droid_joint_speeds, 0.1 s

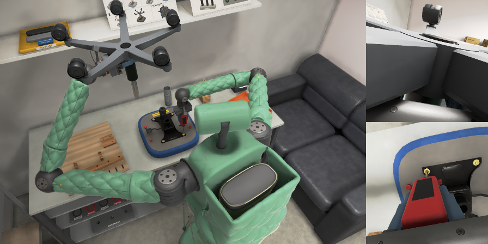R joints 83 48 -89 128 -96 89 -94, 592 -133 1014, 0 0 -100, 12 99 0, 42. L joints 81 54 -32 121 142 -44 -18, 529 146 1633, -4 -100 7, -100 4 0, 49. Torso joints 730. Base. Camera -407 455 2251, 58 -34 -74, -53 -85 -3

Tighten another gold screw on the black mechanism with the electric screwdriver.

[-0.02, 0.00, -0.01, -0.01, -0.02, -0.01, -0.01, 0.71, 0.00, 0.00, 0.00, -0.01, 0.00, 0.00, 0.00, 0.64, -0.001, 0.000, 0.000, 0.00]
